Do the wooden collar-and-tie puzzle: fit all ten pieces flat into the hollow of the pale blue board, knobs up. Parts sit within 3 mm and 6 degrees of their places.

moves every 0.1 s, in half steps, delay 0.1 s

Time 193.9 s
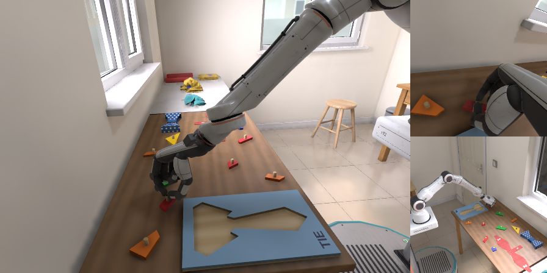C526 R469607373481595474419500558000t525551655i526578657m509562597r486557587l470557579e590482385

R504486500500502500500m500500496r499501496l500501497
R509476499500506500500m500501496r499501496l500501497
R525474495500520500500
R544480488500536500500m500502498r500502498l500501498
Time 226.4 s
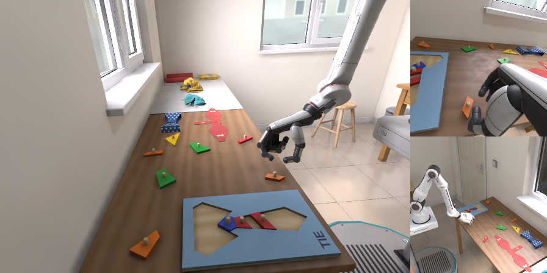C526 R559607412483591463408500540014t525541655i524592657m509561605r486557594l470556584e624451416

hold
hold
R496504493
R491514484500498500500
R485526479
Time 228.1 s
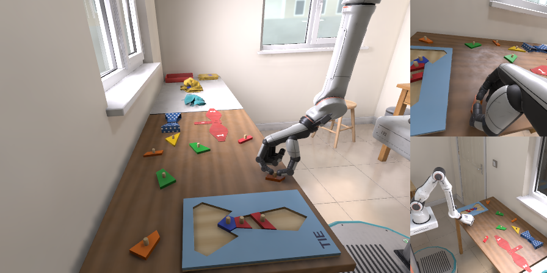C526 R555615406484591463408500540000t525550655i526580658m509561605r486557594l470556584e614457415

R502464499t500504498i501495497m500500496r500500496l500500497
R502468499t500506498m500500495l501500496
R503480501t500501501i500499501m500500502r500500501l500500501
R501490502t500503502i500498502
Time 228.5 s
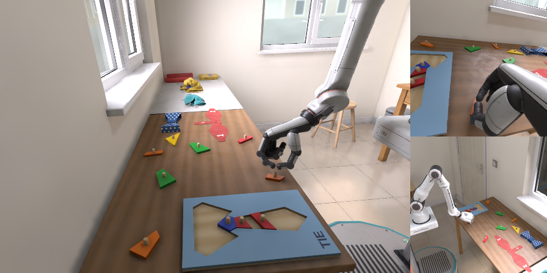C526 R555609406484592463408500540000t525554653i527575655m509561601r486557591l470556582e620452412

hold
Rt500504500i500498500
Rt500501499i500498499
Rt500502498i500497498m500500498r500500498l501500498
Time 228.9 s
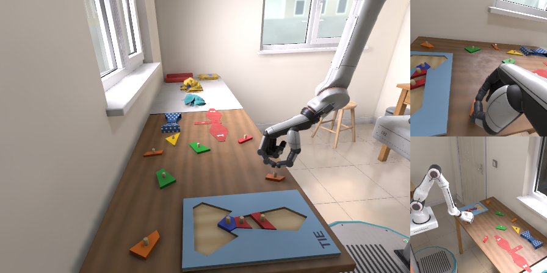C526 R555608406484591463408500540000t525556655i527575657m509562605r486557593l469556584e621451412

Rm500500496r500500496l501500496
R501494502t500501499i500499499r500500497l501500497
R501488506t500494501i499507500m500500499r499500500l501500500
R502480520t500488500i498515500m500500503r500500503l500500503
R502470538t500486501i498514500
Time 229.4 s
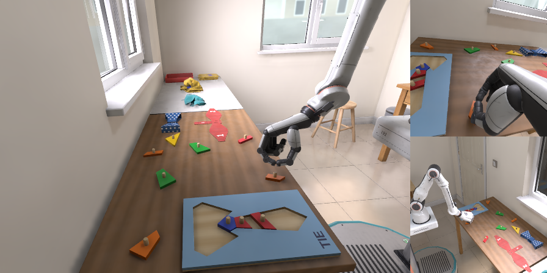C526 R555606407484591463408500540000t524554655i526577656m509562602r486557591l470556582e622451412

R501462553t500490500i499512500m500500503r500500502
R501458562
R503460565
R503462561
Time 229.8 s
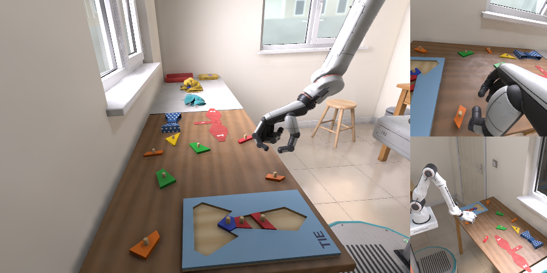C526 R555598419484591463408500540014t524541655i525592657m509562605r486557593l470556584e630447414

R503472545
R501480530
R500490516
R501496506
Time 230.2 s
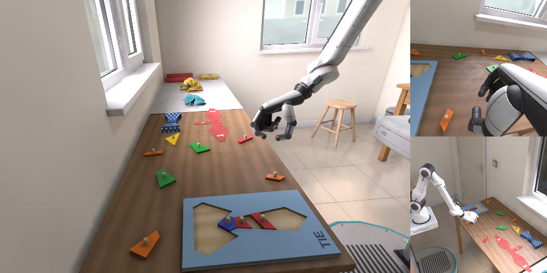C526 R555593428484591463408500540015t524541655i525592657m509562606r486557593l470556584e636445416

hold
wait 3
R501498497
hold
hold
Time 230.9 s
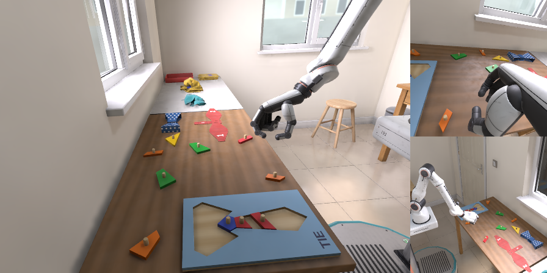C526 R555593429484591463408500540015t524541655i525592657m509562606r486557593l470556584e637445416

R500500500
hold
hold
R503506489
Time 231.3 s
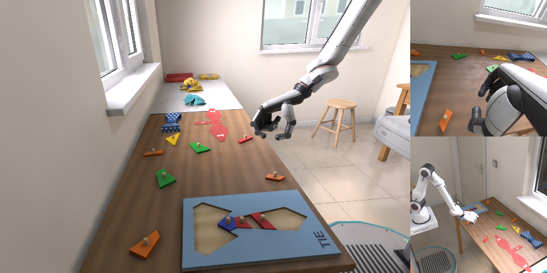C526 R555593429484591463408500540015t524541655i525592657m509562606r486557593l470556584e636445416

R506518478
R509532464
R513544451500498500500
R512548445
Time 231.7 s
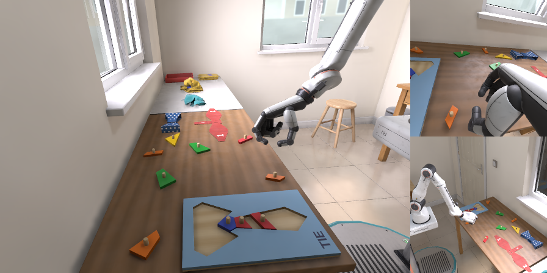C526 R556598423484592463408500540015t524541655i525592657m509562606r486557593l470556584e634446416

R513548446
R510536457
R507522473
R504510486
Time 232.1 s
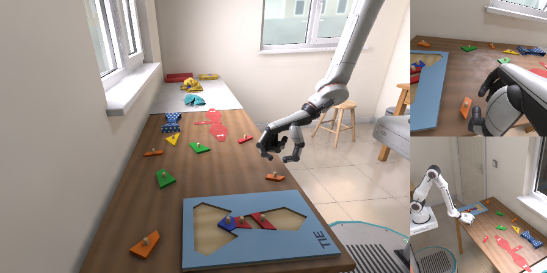C526 R558607413485592463408500539015t524541655i525592657m509562606r486557593l470556584e625450416

R502502496
hold
hold
R496504493
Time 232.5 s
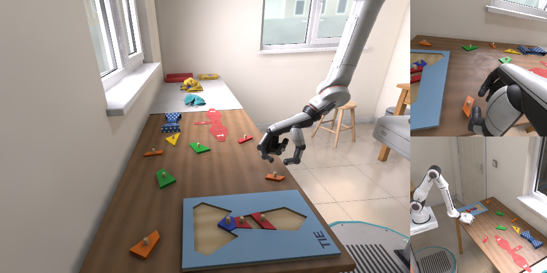C526 R559608412484592463408500539015t524541655i525592657m509562606r486557593l470556584e623451416

R489512485500498500500
R485524479
R486532476t500506500i500497500
R491530480t500509500i500495500
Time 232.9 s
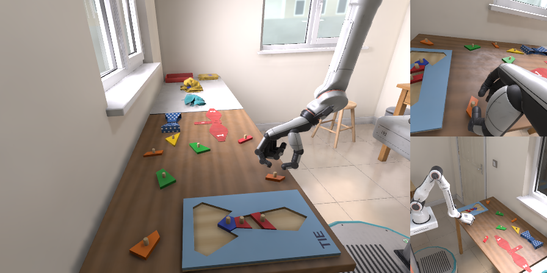C526 R556612408485592463407500538015t524541655i525592657m509562606r486557593l470556584e619454416

R496520489t500507500i500495500
R500508496t500503500i500495500
Ri501495500
Ri501495500
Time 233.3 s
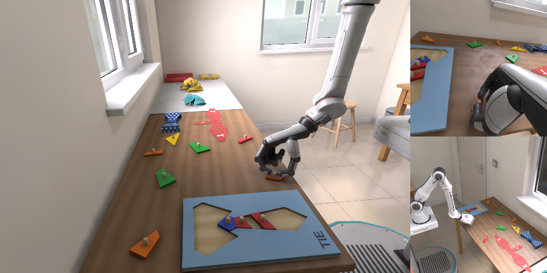C526 R555616406485592463408500538004t525549655i525587657m509562605r486557593l470556584e614458415

Rt500502500i501495500
Rt500503500i500495500
Rt500504500i500495500
R500492500t500499499i500499499
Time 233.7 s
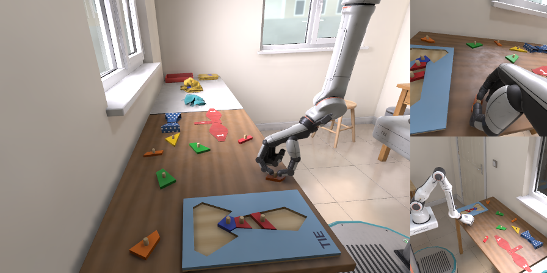C526 R555616406485592463408500538000t525550655i526581657m509562605r486557593l470556584e614458415

R500484500t500501498i500498498m500500499r500500499
R502472499t501504497i501495497m500500496r500500496l500500497
R502464499t501507497i501494497m500499495l501501496
R500468500m500500495r500500496
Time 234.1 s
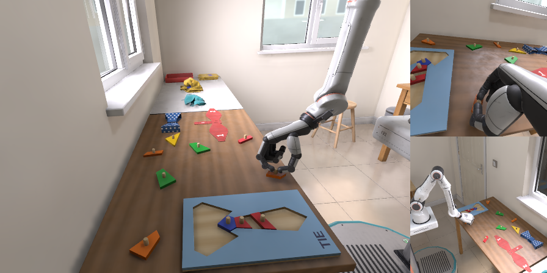C526 R555612406485592463408500538000t525551654i526579656m509562603r486557591l470556583e617455414

R502480499i501495498m500500495r500500496l501501496
R502490499m500500495r500500496
Rt500506498m500500496r500501496l500501497
Ri501494498m500500496r500501496l500501497
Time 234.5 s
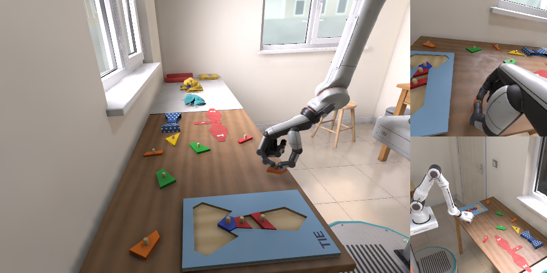C526 R555608406485592463408500538000t525551654i526579656m509561597r486557586l470557578e621451412

R501500502m500500496r500501496l500501497
R501498502t501506498i501494497m500500496r500501496l500501497
R499488498t501507498i501493497m500501496l500501497
R498478492500504500500r499502498
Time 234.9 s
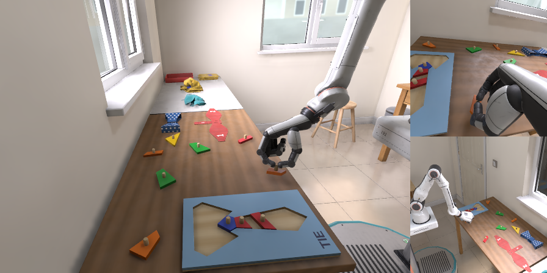C526 R555608406485592463408500538000t524552654i526578657m509562592r486558582l469559574e621451412

R487474473500512500500t501505498i501496498m500502498r499502498
R477478456500518500500t501504498r499502499
R470488445502522499500t501505498
R468496442502524499500i501495498
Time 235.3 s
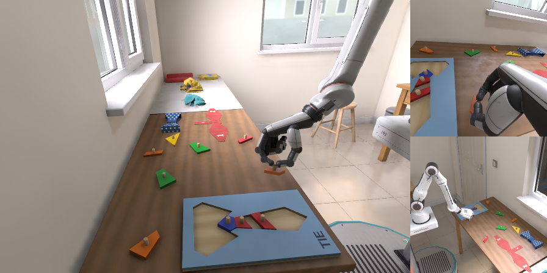C526 R551603399481591464412500548000t524552655i526578657m509564589r486560580l469559573e624448405

R468498442500524500500t501506497i501495497r500501499
R468500442501524502500t501507497i501494497
R470500445501524502500
R472500444500524500500i501493497
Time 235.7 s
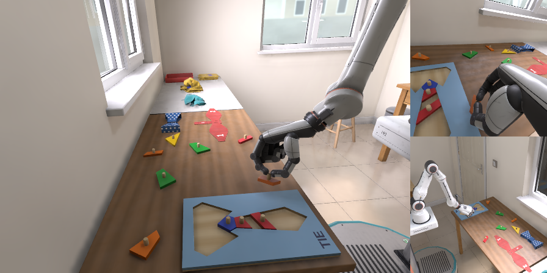C526 R543603386475592469422500563000t524552655i527578657m509564589r486561580l469559572e622448393

R470498445500522500500
R470498445500522500500
R469498444500524500500
R468498445500526500500
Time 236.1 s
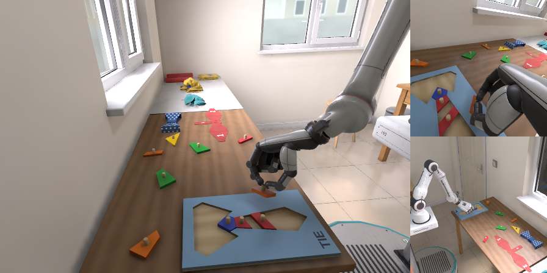C526 R536603374470592474434500576000t524552655i527578657m509564589r486561580l469559572e620451381

R467500443500526500500
R467502440500526500500
R471514443500524500500
R475526454500520500500
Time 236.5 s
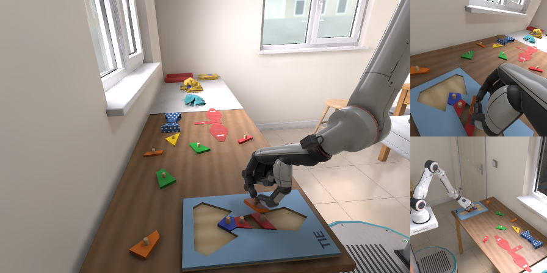C526 R529604361465592480450500587000t524552655i527578657m509564589r486561580l469559572e617455370

R486530476
R497526495500504500500
R501514502
Rt501505497i500495497
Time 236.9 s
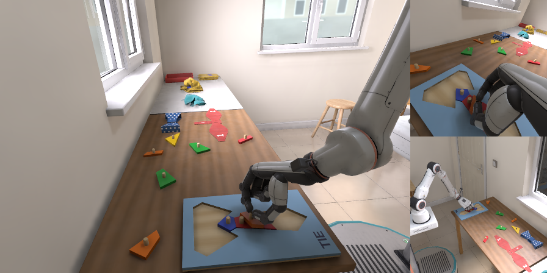C526 R526610356464592484457500590000t524552655i527578657m509564589r486561580l469559572e612462363

Rt501504498i500497498m500500501r500500501
Rm500500502r500499502l501499502
Rm500499503
Rm500499503r500499502l501499502
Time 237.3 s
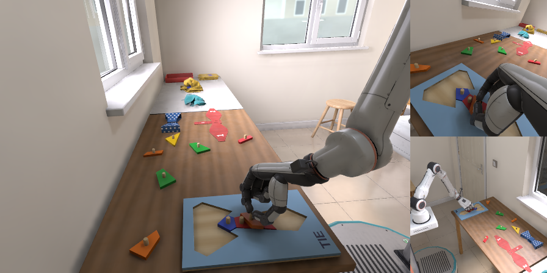C526 R526610356464592483457500590000t525552655i526578657m509564590r486560581l469559573e611463363

R505496504
hold
R502498503
hold
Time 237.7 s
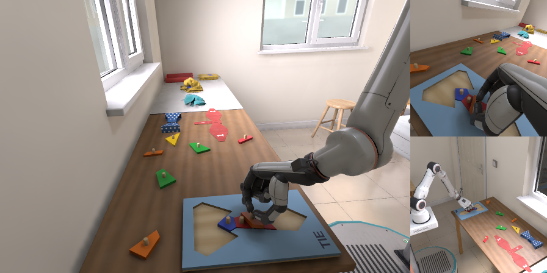C526 R526610357464592483457500590000t525552655i526578657m509562593r486559583l469558575e612462363

R501498502
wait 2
R502498503501500497500
R501500506501500495500
R501502506503500494500
R503504505503502494500
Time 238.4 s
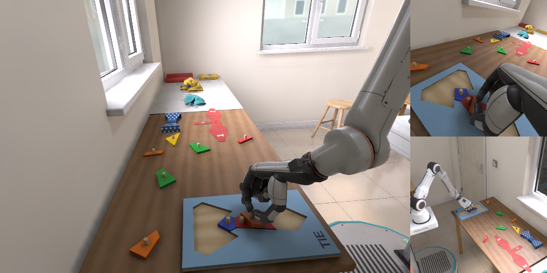C526 R526610357467593484457500590000t525552655i526578657m509562593r486559583l469558575e611463363

R500502504502502496500
R500504504503500498500
R502508503502500499500
R503512501
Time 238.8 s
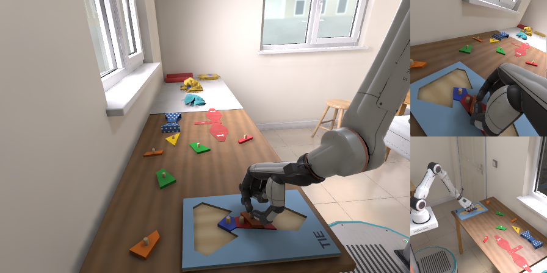C526 R526612358469594487458499591000t525552655i526578657m509562593r486559583l469558575e610464363

R503512501
R503510501m500500501r500500501l500500501
R501510502i501496499m500501500r499500500l501500500
Rt500505499i501495498m500501498r499501498l500501499
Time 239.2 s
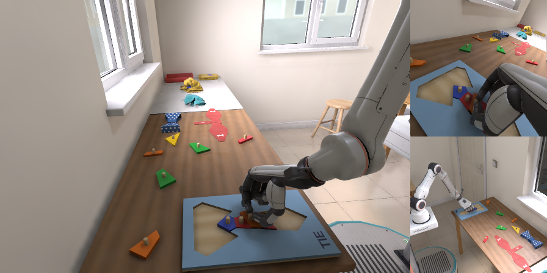C526 R526613358469594487458499591000t525552654i526578656m509562593r486559583l469558575e609465362

R501506502m500501497l500501498
Rt501506498i501494497r500501497l500501498
Rt501507497m500500498r500501498
hold
